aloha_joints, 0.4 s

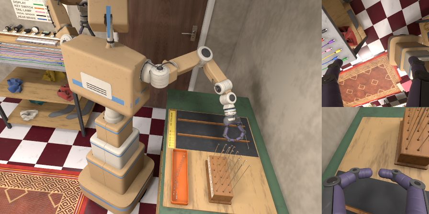R joints 99 20 117 100 12 14 22, 91 -736 123, -53 -52 -67, -58 80 -17, 10, tips 0 -13 130, 0 13 130. L joints -24 133 19 101 -69 35 -146, 348 468 244, 0 0 -100, -1 -100 0, 126, tips 0 75 146, 0 -74 147. Torso joints 542. Base. Camera -798 -649 1030, 68 28 -68, 46 -88 9
[-0.417, 2.318, 0.332, 1.768, -1.201, 0.608, -2.543, 1.00, 0.000, 0.075, 0.146, 0.000, -0.074, 0.147, 1.725, 0.344, 2.050, 1.747, 0.208, 0.243, 0.392, 0.08, 0.000, -0.013, 0.130, 0.000, 0.013, 0.130, 0.542, 0.000, 0.000, 0.000]

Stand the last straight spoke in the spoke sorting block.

[-0.417, 2.319, 0.333, 1.768, -1.201, 0.608, -2.543, 1.00, 0.000, 0.075, 0.146, 0.000, -0.074, 0.147, 1.914, 0.733, 2.077, 1.391, 0.446, 0.215, 0.358, 0.08, 0.000, -0.013, 0.130, 0.000, 0.014, 0.130, 0.542, 0.000, 0.000, 0.000]
